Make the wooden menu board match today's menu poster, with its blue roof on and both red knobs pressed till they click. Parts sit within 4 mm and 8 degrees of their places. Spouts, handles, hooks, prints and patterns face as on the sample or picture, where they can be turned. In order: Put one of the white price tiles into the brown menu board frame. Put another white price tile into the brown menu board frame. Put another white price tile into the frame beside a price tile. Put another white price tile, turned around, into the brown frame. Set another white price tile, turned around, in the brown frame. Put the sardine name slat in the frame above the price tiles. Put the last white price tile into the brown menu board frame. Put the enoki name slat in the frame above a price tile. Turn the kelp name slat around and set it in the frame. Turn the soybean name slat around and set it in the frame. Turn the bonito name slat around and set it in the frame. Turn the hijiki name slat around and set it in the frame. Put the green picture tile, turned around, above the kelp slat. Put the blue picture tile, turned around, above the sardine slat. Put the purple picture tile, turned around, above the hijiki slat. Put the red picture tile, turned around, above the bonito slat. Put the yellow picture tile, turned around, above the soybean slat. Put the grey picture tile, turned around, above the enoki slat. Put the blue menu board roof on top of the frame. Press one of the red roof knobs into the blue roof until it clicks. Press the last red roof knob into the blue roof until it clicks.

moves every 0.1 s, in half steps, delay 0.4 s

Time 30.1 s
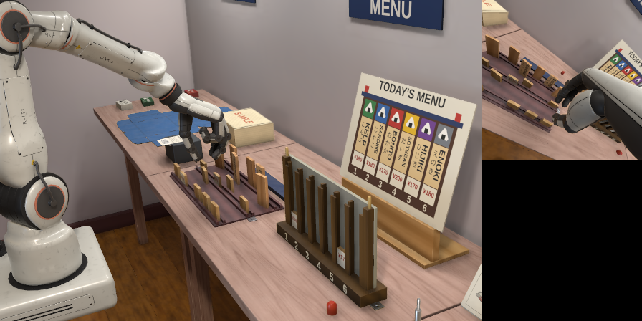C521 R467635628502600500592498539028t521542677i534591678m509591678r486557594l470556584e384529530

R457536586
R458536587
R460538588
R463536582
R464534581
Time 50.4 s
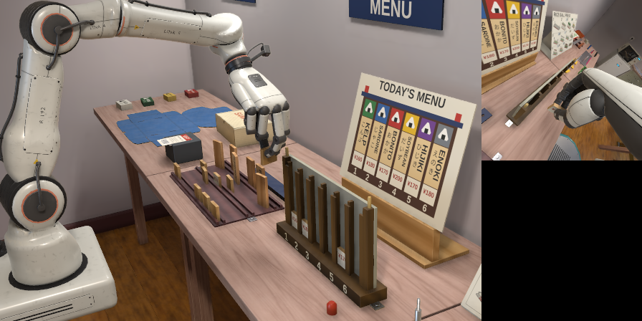C521 R512616574496600503562504422005t521554676i534580678m509581678r485561580l469560572e404532540

R537498443500464496500
R536498444500466496500
R537498443500464496500
R537500443500464496500
R535500442500464496500
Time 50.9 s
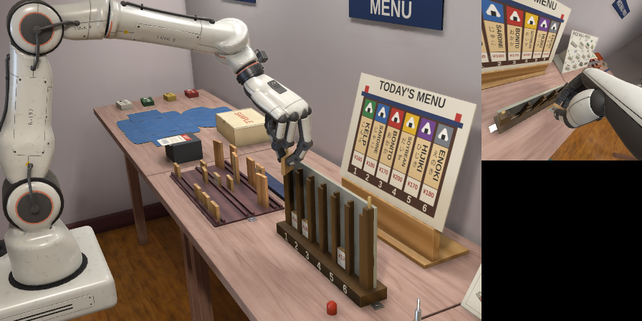C521 R524616557497600501587503451005t521554676i534580678m509581678r485561580l469560572e399530533

R536500444502464497500
R537500443503464495500
R538498441501464494500
R538498441500466496500
R538498444502466497500
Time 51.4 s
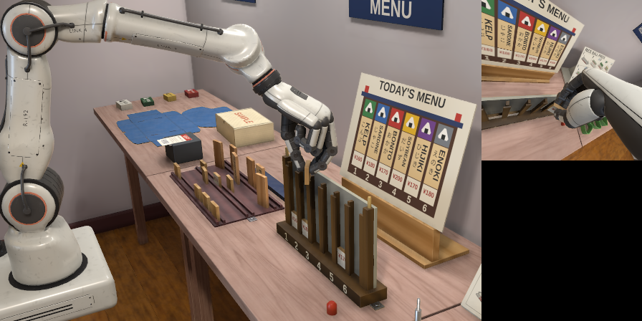C521 R533616544498600499598502480005t521554676i534580678m509581678r485561580l469560572e400530530

R542502446502464497500
R544504449502466497500
R543508460502472497500
R539510471502478497500
R526506482501486498500
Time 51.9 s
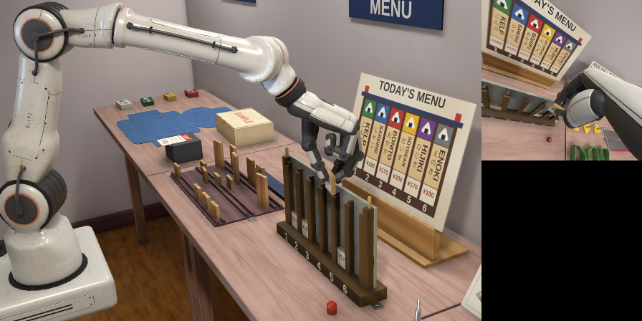C521 R543616529500600499599500514005t521554676i534580678m509581678r485561580l469560572e409533525

hold
R498498499501500498500
hold
hold
R501500503500502500500
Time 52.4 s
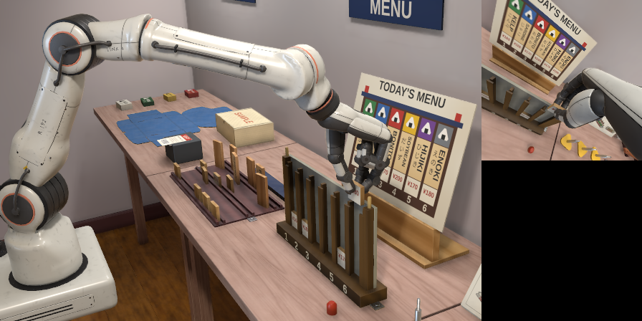C521 R554619519501600500592499538005t521554676i534580678m509581678r485561580l469560572e423539520

R502502505499502502500
R502504505
R499506502499502502500
R497510501
R497514501
